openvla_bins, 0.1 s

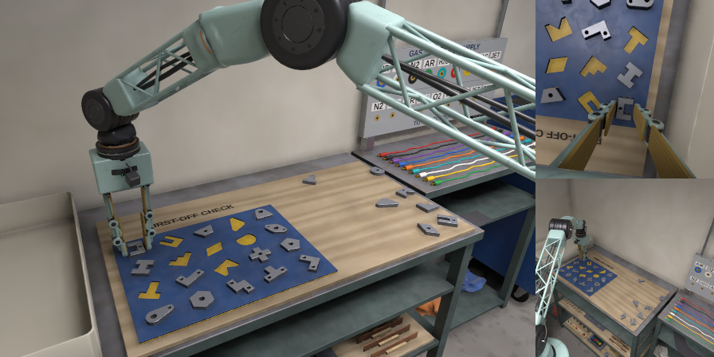R -324 154 980, -1 89 45, -89 20 -41, 43. Base. Camera 1485, 0 -89 -45

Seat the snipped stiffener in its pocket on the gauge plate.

129 122 126 128 128 128 63 128 128 128
